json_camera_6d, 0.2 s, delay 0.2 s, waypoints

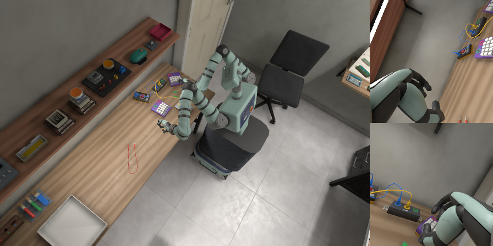R -38 -290 1744, -63 28 73, -46 -89 -6, 14, tips 14 21 90, 14 58 92, 5 36 62. L -154 33 1426, -55 37 75, 58 81 3, 14, tips 14 -21 90, 14 -58 91, 5 -36 62. Base. Camera 1533, 12 -46 -88
{"right": {"position": [-0.038, -0.290, 1.744], "rotation": [-0.628, 0.371, -0.684, -0.458, -0.887, -0.061], "gripper": 0.014, "thumb": [0.014, 0.021, 0.090], "index": [0.014, 0.058, 0.092], "middle": [0.005, 0.036, 0.062]}, "left": {"position": [-0.154, 0.033, 1.426], "rotation": [0.599, -0.448, 0.663, 0.581, 0.814, 0.025], "gripper": 0.014, "thumb": [0.014, -0.021, 0.090], "index": [0.014, -0.058, 0.091], "middle": [0.005, -0.036, 0.062]}, "base": [0.000, 0.000, 0.000]}

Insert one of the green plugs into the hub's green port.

{"right": {"position": [-0.035, -0.284, 1.763], "rotation": [-0.703, 0.074, -0.708, -0.272, -0.947, 0.171], "gripper": 0.014, "thumb": [0.014, 0.021, 0.091], "index": [0.014, 0.059, 0.092], "middle": [0.005, 0.037, 0.062]}, "left": {"position": [-0.154, 0.033, 1.426], "rotation": [0.600, -0.447, 0.664, 0.578, 0.816, 0.027], "gripper": 0.014, "thumb": [0.014, -0.021, 0.090], "index": [0.014, -0.058, 0.091], "middle": [0.005, -0.036, 0.062]}, "base": [0.000, -0.001, 0.000]}
